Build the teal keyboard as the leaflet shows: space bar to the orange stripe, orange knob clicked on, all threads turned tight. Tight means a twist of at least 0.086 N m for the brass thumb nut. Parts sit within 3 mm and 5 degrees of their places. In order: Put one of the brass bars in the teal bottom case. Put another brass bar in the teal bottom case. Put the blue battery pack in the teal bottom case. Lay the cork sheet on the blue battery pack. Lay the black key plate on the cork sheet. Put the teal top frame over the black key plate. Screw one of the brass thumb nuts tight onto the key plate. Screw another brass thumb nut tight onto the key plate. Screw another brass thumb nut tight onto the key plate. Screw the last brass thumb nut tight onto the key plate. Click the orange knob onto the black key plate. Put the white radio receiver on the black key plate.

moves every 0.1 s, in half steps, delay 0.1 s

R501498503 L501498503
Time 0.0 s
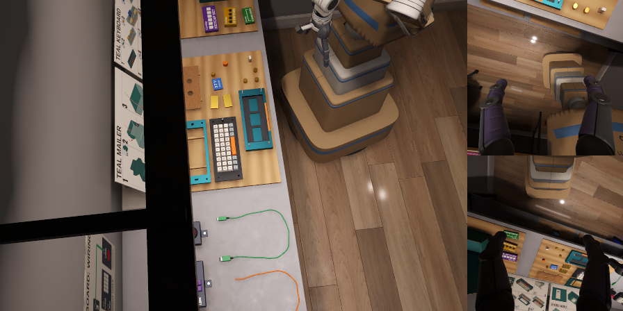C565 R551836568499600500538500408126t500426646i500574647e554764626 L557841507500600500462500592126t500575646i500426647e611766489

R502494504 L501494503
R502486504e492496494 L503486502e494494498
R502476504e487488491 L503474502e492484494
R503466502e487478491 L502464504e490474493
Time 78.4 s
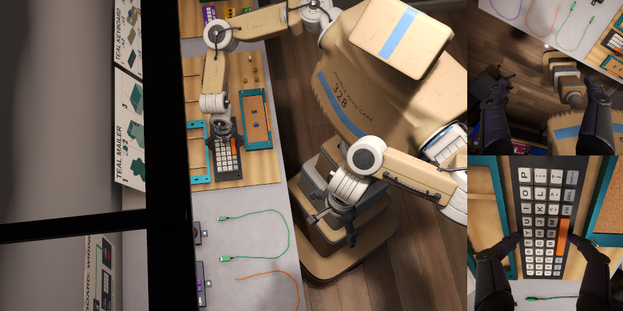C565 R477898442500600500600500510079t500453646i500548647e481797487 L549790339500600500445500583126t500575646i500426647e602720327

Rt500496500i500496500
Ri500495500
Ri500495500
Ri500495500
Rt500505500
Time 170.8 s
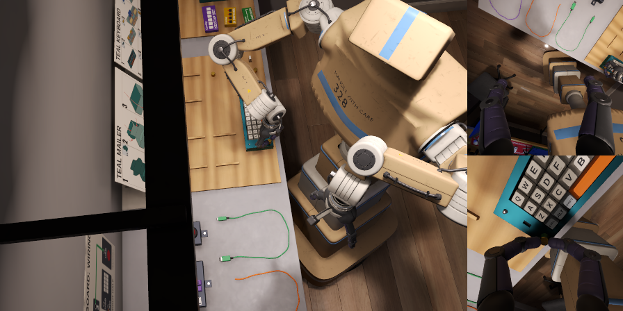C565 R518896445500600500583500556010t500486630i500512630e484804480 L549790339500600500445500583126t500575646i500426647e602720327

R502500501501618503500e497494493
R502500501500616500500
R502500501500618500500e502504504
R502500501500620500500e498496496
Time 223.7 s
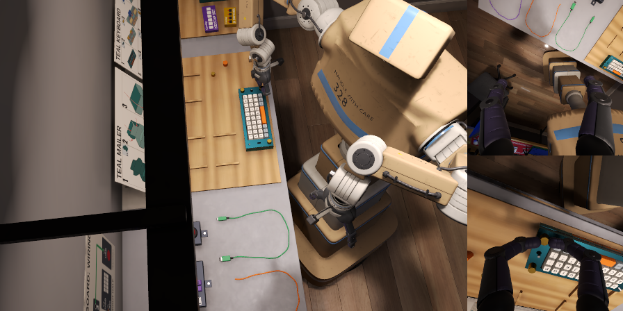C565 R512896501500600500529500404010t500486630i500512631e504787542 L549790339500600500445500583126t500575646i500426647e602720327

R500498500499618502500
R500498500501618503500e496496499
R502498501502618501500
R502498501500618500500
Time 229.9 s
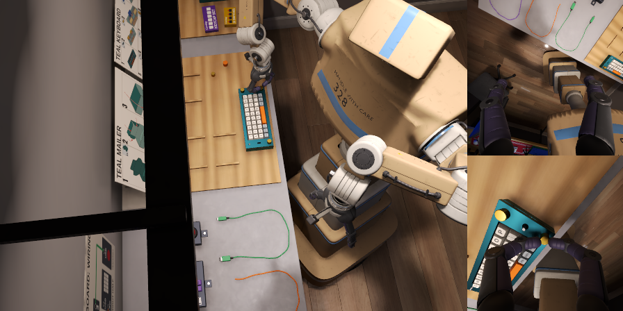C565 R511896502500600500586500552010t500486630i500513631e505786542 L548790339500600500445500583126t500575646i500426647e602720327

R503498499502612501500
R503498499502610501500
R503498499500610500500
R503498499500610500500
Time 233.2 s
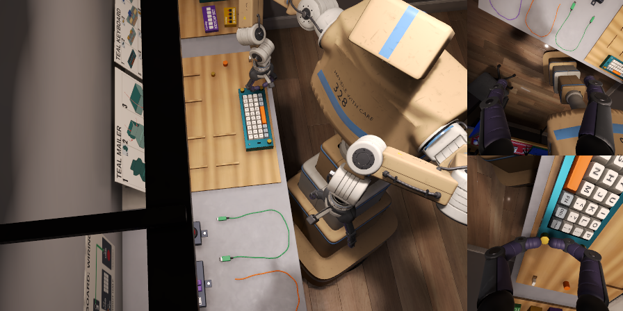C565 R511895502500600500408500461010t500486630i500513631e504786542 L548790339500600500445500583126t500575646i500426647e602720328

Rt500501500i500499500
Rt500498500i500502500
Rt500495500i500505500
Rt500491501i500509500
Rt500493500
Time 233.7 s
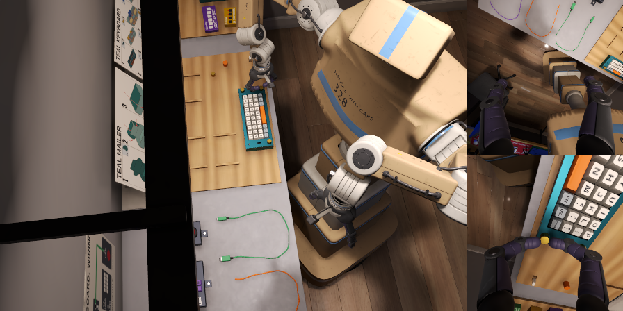C565 R511895502500600500408500462013t500484630i500514631e504786542 L548790339500600500445500583126t500575646i500426647e602720328

Rt500497500i500505500
hold
hold
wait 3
R500484500500496500500
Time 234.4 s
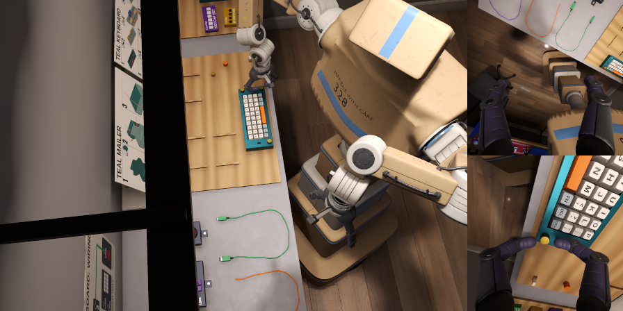C565 R511896502500600500408500462026t500478630i500521631e504787542 L548790339500600500445500583126t500575646i500426647e602720328

R496462502500490500500
R487458508500470500500
R470472516500442500500
R459486521498422499500
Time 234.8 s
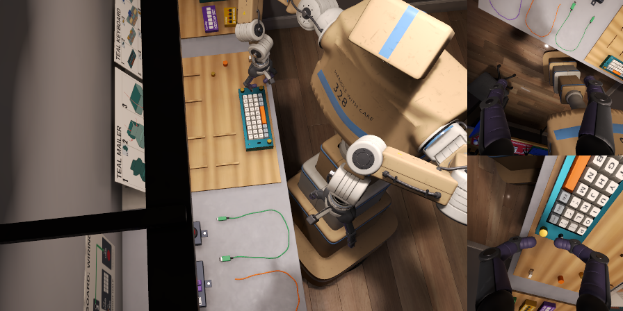C565 R509890502500600500412500452026t500478630i500521631e505782544 L548790339500600500445500583126t500575646i500426647e602720328

R455494523498416499500
R454498524500416500500
R455498523500416500500
R455496523500414500500
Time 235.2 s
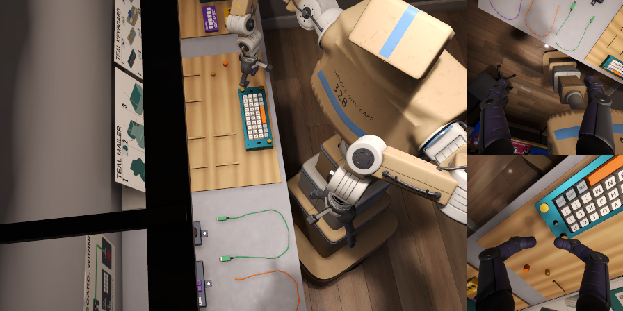C565 R500889507500600500456500410026t500478630i500521631e506778545 L548790339500600500445500583126t500575646i500426647e602720328

R455496523500414500500
R454496522500414500500
R456496521500414500500
R455498523500414500500
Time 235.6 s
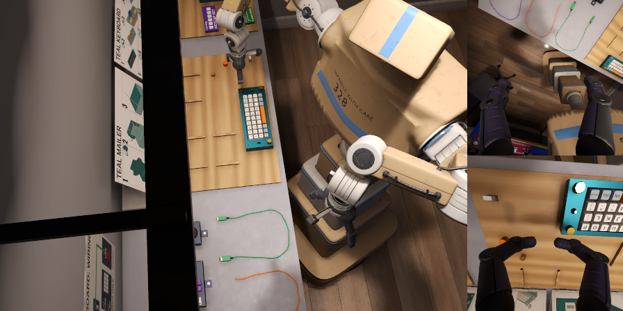C565 R489888512500600500518500402026t500478630i500521631e506777545 L548790339500600500445500583126t500575646i500426647e602720327

R455498523499414502500
R456496521499416502500
R455496523500414500500
R454496522500412500500
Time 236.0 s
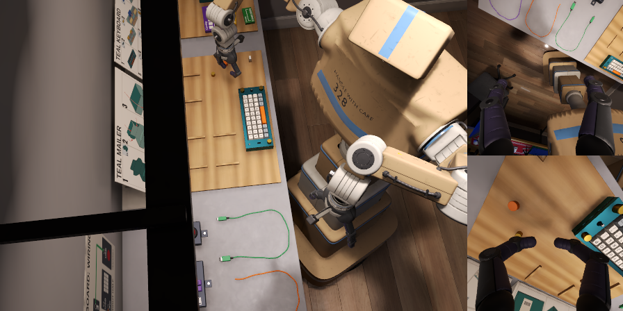C565 R479889517500600499574499432026t500478630i500521631e505778544 L548790339500600500445500583126t500575646i500426647e602720327

R456496521502416501500
R459506521501420503500
R466524518499430502500
R475534515500448500500
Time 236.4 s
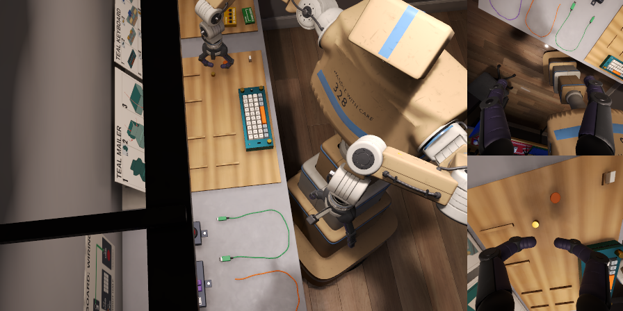C565 R469889522500600500599500489026t500478630i500521631e503781542 L548790339500600500445500583126t500575646i500426647e602720327

R488538507502474501500
R499530502
R503512499
hold
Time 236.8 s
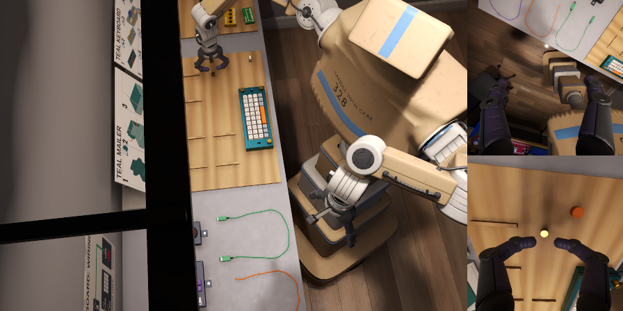C565 R465897524500600500599500513026t500478630i500521631e501788539 L548790339500600500445500583126t500575646i500426647e602720327

hold
hold
hold
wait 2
R504498501
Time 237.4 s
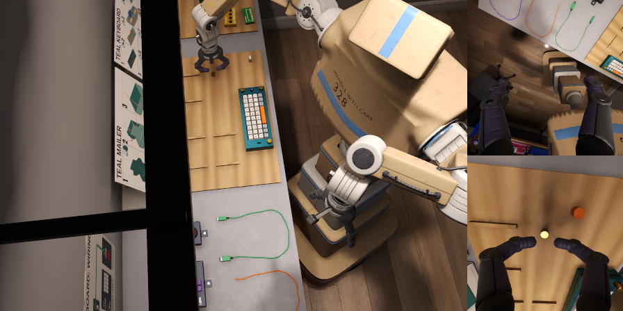C565 R465898524500600500599500513026t500478630i500521631e501788539 L548790339500600500445500583126t500575646i500426647e602720327

R504504501
R503506499
R501506498
R503506499e493504493
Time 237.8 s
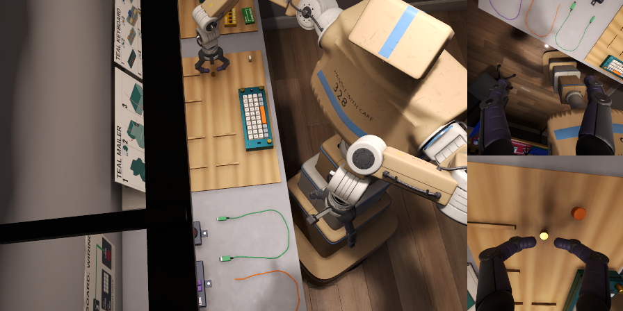C565 R465899524500600500599500513026t500478630i500521631e501789538 L548790339500600500445500583126t500575646i500426647e602720327

R503506499
R503506499
R503508499
R503506499
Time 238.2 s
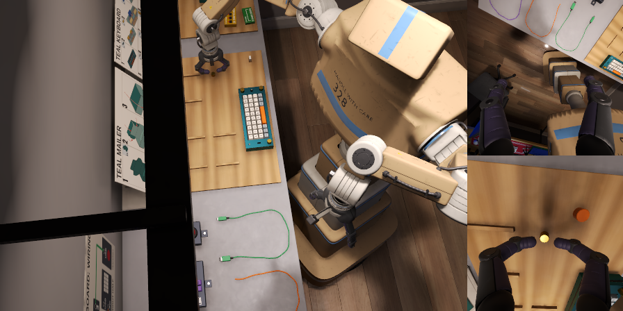C565 R465902524500600500599500513026t500478630i500521631e500790537 L548790339500600500445500583126t500575646i500426647e602720328

R503506499
R503506499
R503506499
R503504499
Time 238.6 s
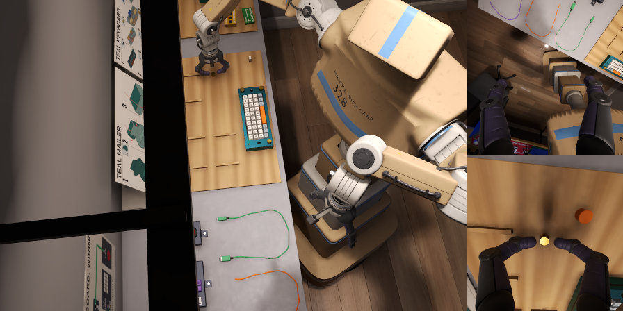C565 R465904524500600500599500513026t500478630i500521631e499791536 L548790339500600500445500583126t500575646i500426647e602720328

hold
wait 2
Rt500507500i500495500
hold
Ri500495500
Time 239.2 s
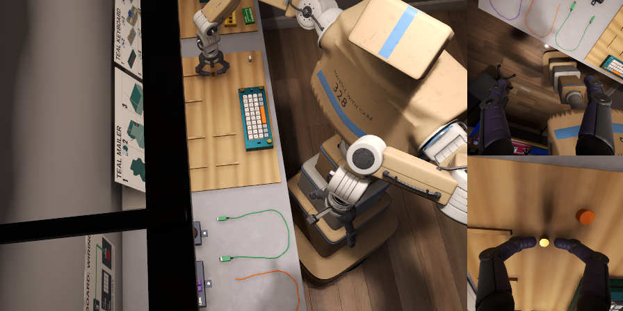C565 R465904524500600500599500513025t500480630i500521631e499792536 L548790339500600500445500583126t500575646i500426647e602720328

Rt500503500i500495500
Rt500502500i500495500
Rt500499500i500499500
Rt500501498i500495497
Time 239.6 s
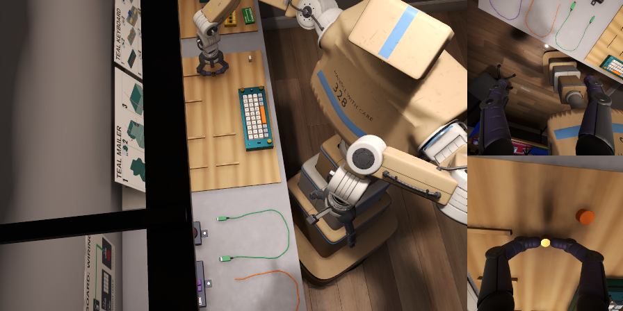C565 R465904524500600500599500513013t500485631i500515631e499792536 L548790339500600500445500583126t500575646i500426647e602720327

Rt500504496i500490494
Rt500508495i500487492
Rt500507495
Rt500508496i500488494
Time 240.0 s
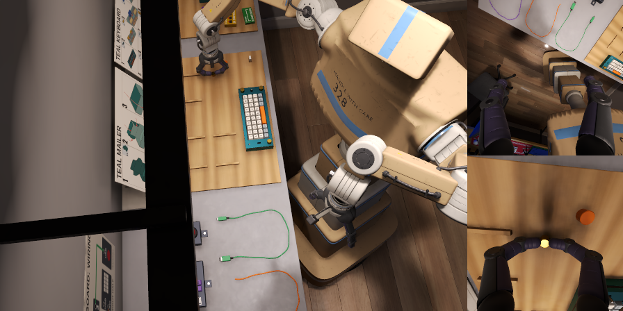C565 R465904524500600500599500513011t500486629i500513629e499792536 L548790339500600500445500583126t500575646i500426647e602720328

hold
Ri500487494
hold
hold
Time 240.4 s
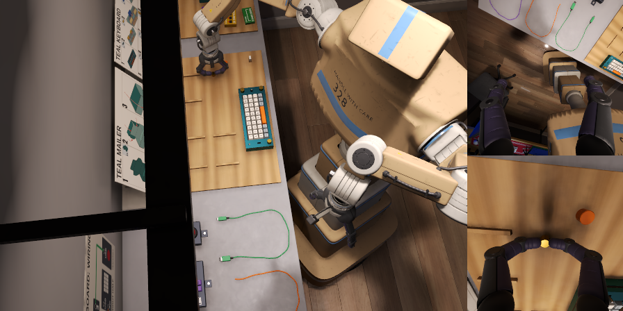C565 R465904524500600500599500513010t500486629i500513630e499792536 L548790339500600500445500583126t500575646i500426647e602720328

R503484499
R503468499
R503448499
R505436496500496500500
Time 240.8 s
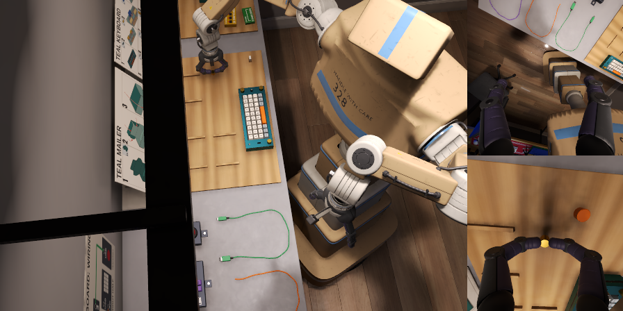C565 R465900524500600500599500513010t500486629i500513630e500790537 L548790339500600500445500583126t500575646i500426647e602720327

R514436476500476500500
R522446454498452499500
R530468435499432497500
R536488423501418498500
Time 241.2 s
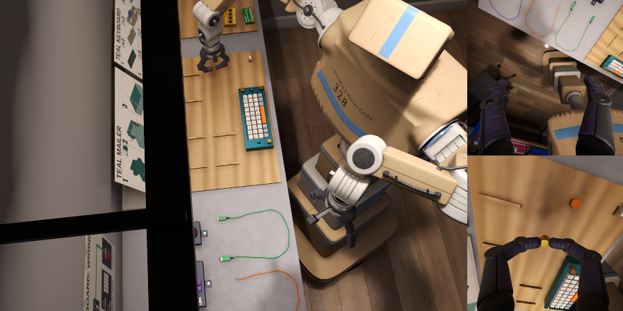C565 R468888517499600500593501538010t500486629i500513630e502782541 L549790339500600500445500583126t500575646i500426647e602720328

R538496420500414500500
R539498418498410499500
R538498420499412497500
R538498417498412499500
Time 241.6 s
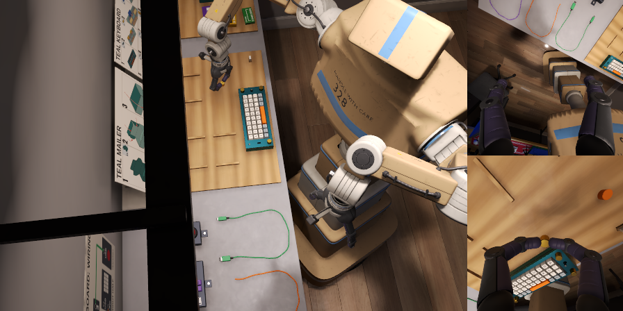C565 R476888500500600500550500587010t500486629i500513630e499785538 L548790339500600500445500583126t500575646i500426647e602720328

R537498418500414500500
R538498420500414500500e469528450
R539496418499414497500
R539496418499412497500
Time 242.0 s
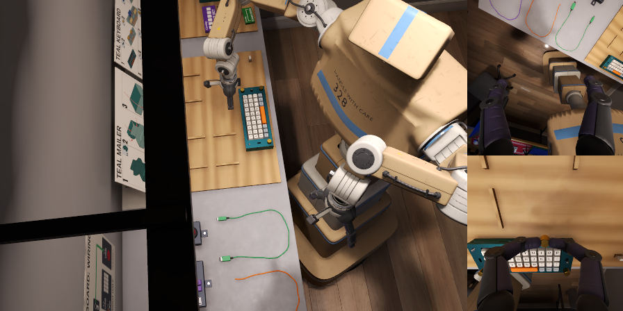C565 R483888482500600500486500599010t500486629i500513630e494792530 L548790339500600500445500583126t500575646i500426647e602720328

R538498420500414500500
R538498417500414500500e462512418
R539498415500412500500e456492402
R538496417500412500500e459480397
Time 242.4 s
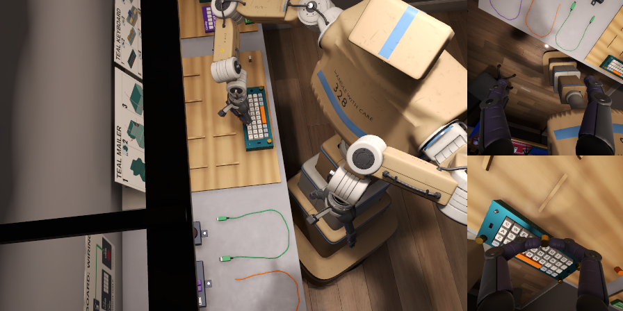C565 R491888464500600500428500569010t500486629i500513630e487797514 L548790339500600500445500583126t500575646i500426647e602720327

R537496421498414499500e472484399
R534498426498420499500e484488404
R526508448500444500500
R517516468500466500500
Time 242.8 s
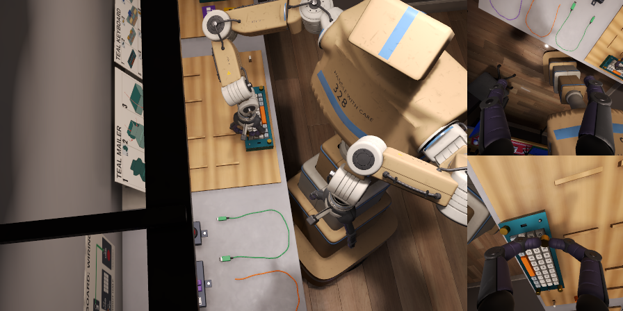C565 R498888447500600500401500514010t500486629i500513630e480794493 L549790339500600500445500583126t500575646i500426647e602720328

R508512488500484500500
R502502497
hold
hold
